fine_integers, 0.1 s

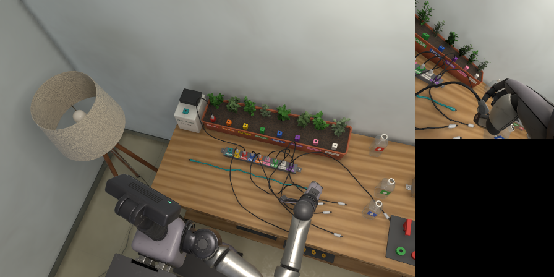R 403 -473 1053, 19 1 -98, 94 -30 18, 3, tips 14 27 91, 16 48 91, 6 37 53, -8 36 47. Base. Camera -80 -416 2460, 38 27 -89, 32 -94 -15
40305,-47340,105261,24366,17917,2433,287,1363,2707,9095,1565,4770,9140,555,3738,5293,-824,3569,4727,0,0,0

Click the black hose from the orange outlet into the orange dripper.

40908,-47258,108145,25811,16804,5095,0,1684,4353,8204,1847,3393,8272,557,3745,5294,-823,3577,4730,1,-1,0
